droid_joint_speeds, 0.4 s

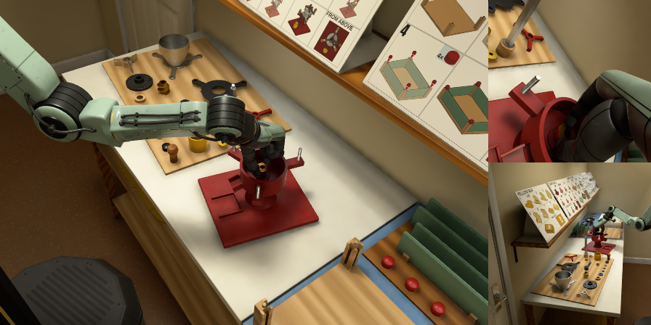R joints 66 29 75 31 -80 -68, 440 -538 132, 2 -16 -99, 100 0 2, 13, tips 20 33 148, 21 76 150, 8 54 76, -14 51 67. Torso joints 785. Base. Camera -205 -892 885, 59 37 -71, 56 -83 3

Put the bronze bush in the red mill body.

[0.00, 0.01, -0.07, 0.01, 0.05, -0.04, 1.00, 0.000, 0.000, 0.000, 0.000, 0.000, 0.000, 0.000, 0.000, 0.000, 0.000, 0.000, 0.000, 0.000, 0.000, 0.000, 0.000]
